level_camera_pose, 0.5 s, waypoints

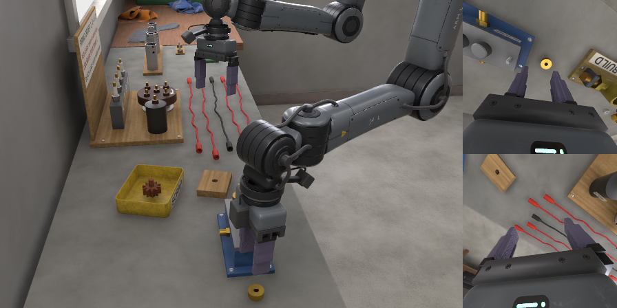R -39 435 1103, -3 99 -15, -78 7 62, 94. L 41 534 576, -6 100 -2, 36 0 -93, 46. Base. Camera 1465, 0 50 87, 100 0 0
R490609526497599485422507562094 L510633394494600498536500407046 B500500500

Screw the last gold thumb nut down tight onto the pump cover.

L511644390500600500558500418046
